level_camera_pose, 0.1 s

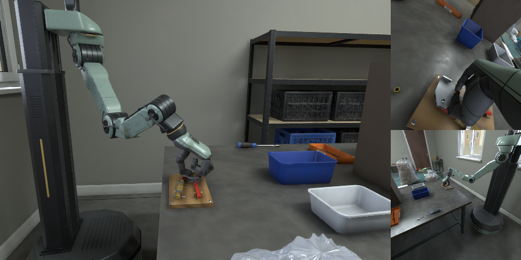R 0 332 754, -9 99 6, 100 8 2, 5, tips 22 39 128, 24 72 129, 8 54 76, -13 52 67. Base. Camera 361, 0 22 98, 100 -1 0
R500583438491599506600508502005t500500500i500500500m500500500r500500500 B500500500

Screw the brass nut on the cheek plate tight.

R500583438492599506594506532005i500499501m500499501
